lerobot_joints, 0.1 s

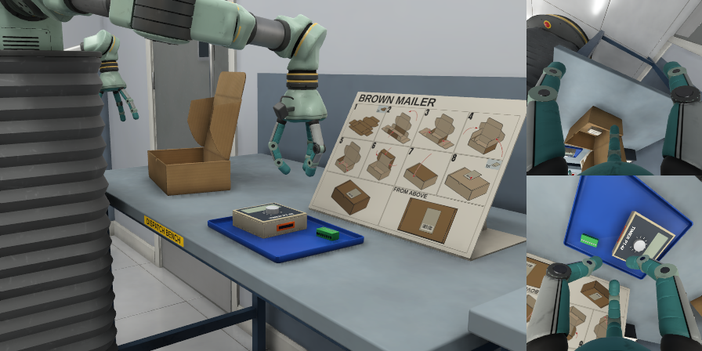R joints 48 73 -55 85 111 -100 -48, 427 -547 934, 0 0 -100, 5 100 0, 41, tips 0 -28 146, 24 14 147, -24 14 147. L joints 22 63 -19 117 116 -122 -46, 387 379 959, 6 -13 -99, 55 83 -8, 142, tips 0 82 147, 71 -41 147, -72 -41 146. Torso joints 456. Base. Camera -212 -1356 1125, 55 81 -20, 83 -56 0
{"right_j1.pos": 48.4, "right_j2.pos": 73.5, "right_j3.pos": -55.3, "right_j4.pos": 85.0, "right_j5.pos": 110.7, "right_j6.pos": -100.3, "right_j7.pos": -47.6, "right_grip.pos": 29, "right_thumb_x.pos": 0.0, "right_thumb_y.pos": -28.5, "right_thumb_z.pos": 146.5, "right_index_x.pos": 24.3, "right_index_y.pos": 14.2, "right_index_z.pos": 146.9, "right_middle_x.pos": -24.3, "right_middle_y.pos": 14.2, "right_middle_z.pos": 146.8, "left_j1.pos": 21.8, "left_j2.pos": 63.1, "left_j3.pos": -18.9, "left_j4.pos": 117.5, "left_j5.pos": 116.1, "left_j6.pos": -122.1, "left_j7.pos": -46.2, "left_grip.pos": 100, "left_thumb_x.pos": 0.0, "left_thumb_y.pos": 82.1, "left_thumb_z.pos": 146.7, "left_index_x.pos": 70.6, "left_index_y.pos": -40.8, "left_index_z.pos": 147.0, "left_middle_x.pos": -71.7, "left_middle_y.pos": -40.8, "left_middle_z.pos": 146.4, "t1.pos": 456.0, "forward.pos": 0.0, "left.pos": 0.0, "turn_left.pos": 0.0}

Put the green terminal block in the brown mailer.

{"right_j1.pos": 48.7, "right_j2.pos": 70.2, "right_j3.pos": -52.3, "right_j4.pos": 68.6, "right_j5.pos": 109.1, "right_j6.pos": -100.3, "right_j7.pos": -72.3, "right_grip.pos": 29, "right_thumb_x.pos": 0.0, "right_thumb_y.pos": -28.4, "right_thumb_z.pos": 146.7, "right_index_x.pos": 24.5, "right_index_y.pos": 14.2, "right_index_z.pos": 147.0, "right_middle_x.pos": -24.4, "right_middle_y.pos": 14.2, "right_middle_z.pos": 146.9, "left_j1.pos": 21.9, "left_j2.pos": 63.1, "left_j3.pos": -19.0, "left_j4.pos": 117.5, "left_j5.pos": 116.1, "left_j6.pos": -122.2, "left_j7.pos": -46.2, "left_grip.pos": 100, "left_thumb_x.pos": 0.0, "left_thumb_y.pos": 81.6, "left_thumb_z.pos": 146.4, "left_index_x.pos": 70.7, "left_index_y.pos": -40.8, "left_index_z.pos": 146.9, "left_middle_x.pos": -71.3, "left_middle_y.pos": -40.7, "left_middle_z.pos": 146.5, "t1.pos": 456.0, "forward.pos": -0.1, "left.pos": 0.0, "turn_left.pos": 0.0}
